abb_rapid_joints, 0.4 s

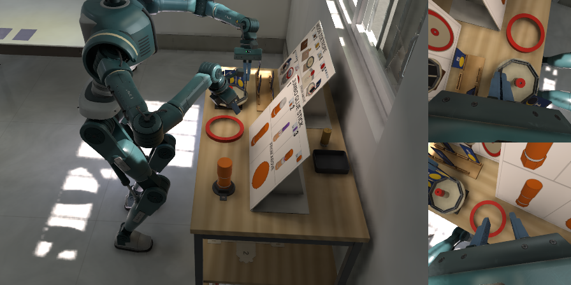R joints 65 60 -65 123 -110 73 23, 455 -181 160, 38 28 -88, 61 -79 1, 43. L joints 72 34 -74 87 -86 73 -42, 510 69 124, -1 -49 -87, -100 1 0, 2. Torso joints 388. Base. Camera 429 -1404 1087, -2 74 -67, 100 4 2
T_ROB_R: MoveAbsJ [65.3,59.7,-65.3,123.0,-110.0,72.9,22.9], vmax, fine, tool0;
T_ROB_R: g_MoveTo 42.8;
T_ROB_L: MoveAbsJ [72.0,34.2,-73.8,87.2,-85.7,73.0,-42.4], vmax, fine, tool0;
T_ROB_L: g_MoveTo 1.8;
Set_torso [387.7];
Set_base [0.0,0.0,0.0];

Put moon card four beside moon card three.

T_ROB_L: MoveAbsJ [71.2,34.3,-74.2,87.3,-86.3,72.0,-42.3], vmax, fine, tool0;
T_ROB_L: g_MoveTo 0.1;
